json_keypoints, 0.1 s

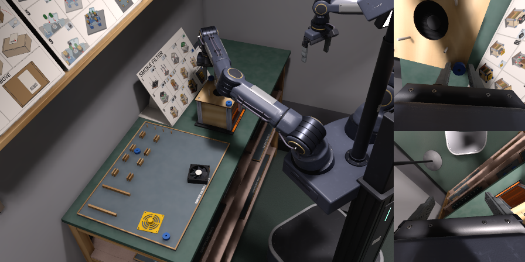R 362 -105 328, 0 0 -100, 0 100 0, 110. L 660 229 173, 0 0 -100, 69 72 0, 36. Base. Camera -674 1019 1345, 64 -33 -70, -52 -85 -7
{"right": {"points": [362.2, -105.3, 447.5, 361.9, -170.4, 327.6, 361.9, -40.4, 327.5]}, "left": {"points": [659.5, 228.2, 293.1, 678.8, 248.6, 173.2, 640.3, 208.6, 173.0]}, "base": [0.0, 0.0, 0.000]}

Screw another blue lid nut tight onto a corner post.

{"right": {"points": [361.9, -105.4, 447.6, 361.8, -170.5, 327.7, 361.8, -40.5, 327.6]}, "left": {"points": [660.3, 228.0, 293.3, 667.3, 255.1, 173.3, 652.6, 201.5, 173.2]}, "base": [0.0, -0.1, 0.000]}
